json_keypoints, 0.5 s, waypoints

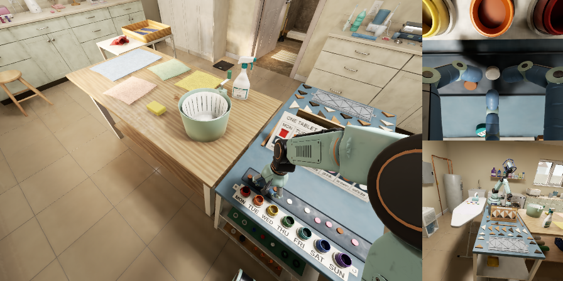R 403 236 20, -1 0 -100, 54 84 0, 29, tips 0 -23 133, 19 11 132, -20 11 132. Base. Camera 38 256 665, 51 38 -77, 60 -80 0
{"arm": {"points": [404.0, 235.8, 139.7, 389.8, 215.4, 19.8, 416.4, 256.8, 19.7], "thumb": [0.0, -23.0, 132.8], "index": [19.4, 11.0, 132.5], "middle": [-19.7, 11.1, 132.2]}, "base": [0.0, 0.0, 0.000]}

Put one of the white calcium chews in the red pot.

{"arm": {"points": [403.2, 235.5, 128.3, 393.9, 222.5, 8.4, 410.9, 249.1, 8.3], "thumb": [0.0, -13.5, 132.9], "index": [11.9, 7.1, 132.5], "middle": [-11.9, 6.9, 132.4]}, "base": [-0.1, 0.0, 0.000]}
